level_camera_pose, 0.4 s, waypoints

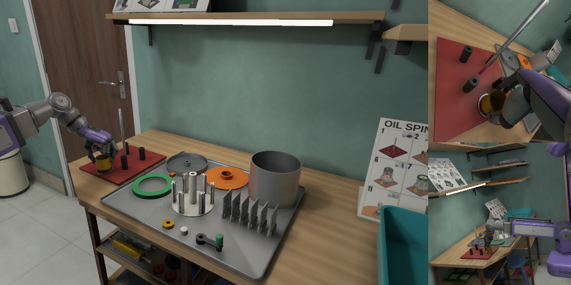R -380 422 818, 1 100 -4, 97 0 24, 42, tips 15 15 122, 24 71 123, 6 72 122, -8 28 65, -17 31 56. Base. Camera 484, 1 39 92, 100 -3 0
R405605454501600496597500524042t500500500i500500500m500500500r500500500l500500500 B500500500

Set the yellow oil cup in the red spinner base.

R406605454501600496597500524027t501516497i499490498m501494498r500500498l501500502
